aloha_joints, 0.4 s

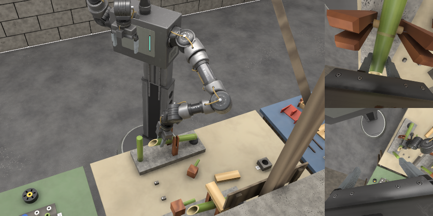R joints 152 -1 -97 105 -57 57 -150, 314 43 654, 0 0 -100, 0 100 0, 110. L joints 58 55 -94 119 -56 -34 103, 392 288 138, 18 -16 -97, 63 78 -1, 37. Torso joints 930. Base. Camera 1353 770 1551, -62 -31 -72, -47 88 3
[1.013, 0.960, -1.637, 2.078, -0.969, -0.586, 1.791, 0.34, 2.657, -0.024, -1.689, 1.824, -0.999, 0.992, -2.619, 1.00, 0.930, 0.000, 0.000, 0.000]

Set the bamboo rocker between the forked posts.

[1.007, 0.968, -1.634, 2.078, -0.954, -0.581, 1.776, 0.53, 2.657, -0.025, -1.690, 1.823, -0.999, 0.993, -2.619, 1.00, 0.930, 0.000, 0.000, 0.000]
